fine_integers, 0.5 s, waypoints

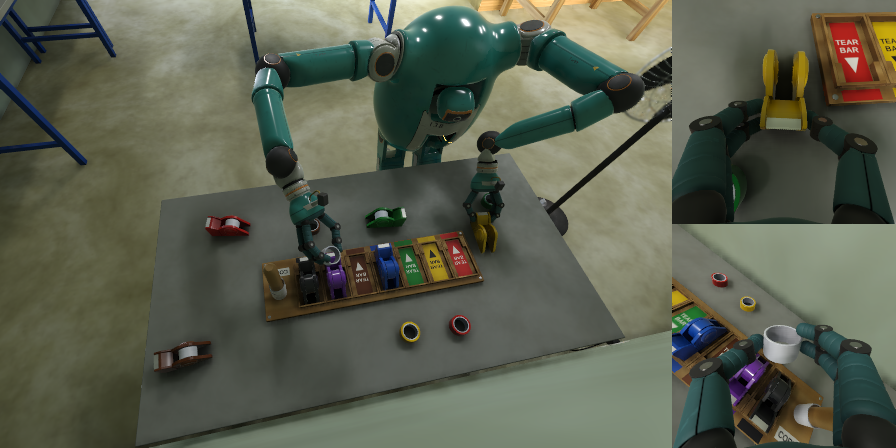R 577 -488 226, 80 33 -49, 54 -76 37, 37, tips 0 -31 146, 12 21 146, -12 25 147. L 454 39 39, 68 -8 -73, -11 -99 0, 38, tips 0 28 145, 12 -28 146, -12 -28 146. Base. Camera 872 -544 879, -49 12 -87, 18 98 3
57745,-48795,22591,24643,10848,15651,3662,0,-3065,14582,1151,2143,14622,-1151,2471,14702,45428,3931,3903,28825,-1570,11313,3831,0,2754,14482,1151,-2788,14625,-1152,-2786,14614,0,0,0

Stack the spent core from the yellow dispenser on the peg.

57552,-61628,25638,24415,7796,20036,3304,0,-2887,14548,1152,2163,14617,-1152,2192,14619,45384,4017,3713,28866,-1499,11247,2361,0,297,13597,1151,-799,14038,-1151,-902,14038,-1,-3,0
